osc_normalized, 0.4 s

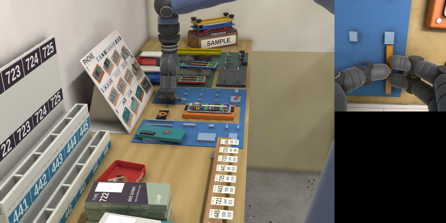R 950 -317 12, -1 2 -100, -56 83 2, 0, tips 0 -12 159, 15 8 160, -15 9 160. Camera -144 774 657, 65 -64 -41, -71 -70 -4

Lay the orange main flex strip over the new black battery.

[-0.001, 0.004, 0.020, 0.000, 0.000, 0.000, 1.00, 0.000, 0.000, 0.000, 0.000, 0.000, 0.000, 0.000, 0.000, 0.000]
